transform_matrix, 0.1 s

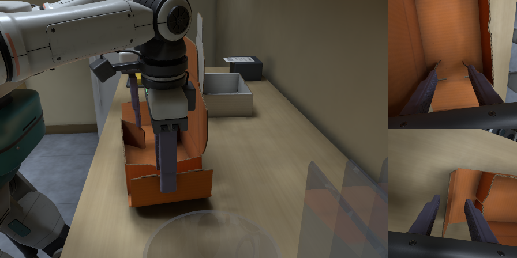R 472 -268 92, -2 10 -99, -18 98 10, 50. L 431 4 75, 4 -10 -99, -98 -22 -2, 62. Base. Camera 503 -768 401, 3 91 -41, 100 -3 0
right matrix: -0.983 -0.182 -0.018 0.472 -0.183 0.978 0.103 -0.268 -0.001 0.104 -0.995 0.092; gripper: 0.050
left matrix: 0.216 -0.976 0.038 0.431 -0.971 -0.219 -0.100 0.004 0.106 -0.015 -0.994 0.075; gripper: 0.062
base: 0.000 0.000 0.000

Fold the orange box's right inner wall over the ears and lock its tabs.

right matrix: -0.983 -0.182 -0.019 0.472 -0.183 0.978 0.103 -0.268 0.000 0.105 -0.994 0.091
left matrix: 0.200 -0.980 0.014 0.425 -0.976 -0.200 -0.086 0.005 0.087 0.004 -0.996 0.061
